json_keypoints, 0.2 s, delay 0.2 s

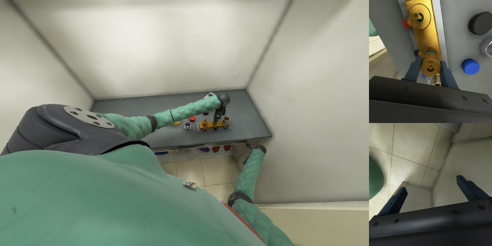R 732 -233 577, 0 0 -100, 95 -30 0, 110. L 728 154 902, 0 0 -100, 97 24 0, 39. Base. Head 34 55. Camera 123 42 1677, 46 32 -83, 56 -83 0
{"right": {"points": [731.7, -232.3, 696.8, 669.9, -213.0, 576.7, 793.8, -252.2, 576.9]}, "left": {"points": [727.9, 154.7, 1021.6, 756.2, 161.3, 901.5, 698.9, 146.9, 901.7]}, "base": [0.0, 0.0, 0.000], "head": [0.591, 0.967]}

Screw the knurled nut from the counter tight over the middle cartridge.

{"right": {"points": [731.5, -232.2, 697.1, 669.7, -212.9, 577.0, 793.7, -252.1, 577.3]}, "left": {"points": [727.5, 154.7, 1012.3, 751.1, 160.1, 892.2, 703.2, 148.1, 892.4]}}
